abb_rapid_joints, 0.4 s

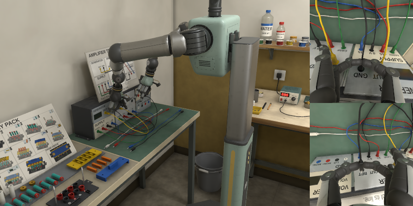R joints 87 33 -112 100 -54 -16 64, 551 -118 166, 24 13 -96, -2 99 13, 5, tips 0 -13 129, 23 77 145, 0 10 130, -23 77 146. L joints 82 21 -109 77 -58 -12 52, 622 115 134, 23 -4 -97, 5 100 -3, 0, tips 0 9 129, 23 -85 142, 0 -5 131, -23 -89 140. Torso joints 931. Base. Camera -407 1434 815, 46 -81 -36, -88 -48 -3
T_ROB_R: MoveAbsJ [86.6,32.7,-111.6,100.2,-54.4,-16.3,63.7], vmax, fine, tool0;
T_ROB_R: g_MoveTo 5.5;
T_ROB_R: Set_thumb [0.0,-12.8,128.8];
T_ROB_R: Set_index [23.0,76.9,145.2];
T_ROB_R: Set_middle [0.0,10.4,129.7];
T_ROB_R: Set_ring [-23.0,76.9,145.7];
T_ROB_L: MoveAbsJ [82.0,21.5,-109.2,77.0,-57.5,-12.0,52.3], vmax, fine, tool0;
T_ROB_L: g_MoveTo 0.0;
T_ROB_L: Set_thumb [0.0,9.2,129.1];
T_ROB_L: Set_index [23.0,-85.5,142.2];
T_ROB_L: Set_middle [0.0,-5.2,130.5];
T_ROB_L: Set_ring [-23.0,-88.8,139.8];
Set_torso [931.0];
Set_base [0.0,0.0,0.0];

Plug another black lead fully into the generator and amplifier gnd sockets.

T_ROB_R: MoveAbsJ [86.8,31.7,-111.1,100.5,-55.2,-16.7,65.0], vmax, fine, tool0;
T_ROB_R: g_MoveTo 0.0;
T_ROB_R: Set_thumb [0.0,-4.6,123.6];
T_ROB_R: Set_index [23.0,77.0,145.1];
T_ROB_R: Set_middle [0.0,-2.5,122.5];
T_ROB_R: Set_ring [-23.0,76.8,145.8];
T_ROB_L: MoveAbsJ [84.0,26.2,-107.2,89.8,-63.3,-18.1,70.6], vmax, fine, tool0;
T_ROB_L: g_MoveTo 11.6;
T_ROB_L: Set_thumb [0.0,16.9,129.0];
T_ROB_L: Set_index [23.0,-103.2,128.7];
T_ROB_L: Set_middle [0.0,-15.3,130.4];
T_ROB_L: Set_ring [-23.0,-102.8,128.6];
Set_torso [929.6];
Set_base [1.1,-0.1,0.0];
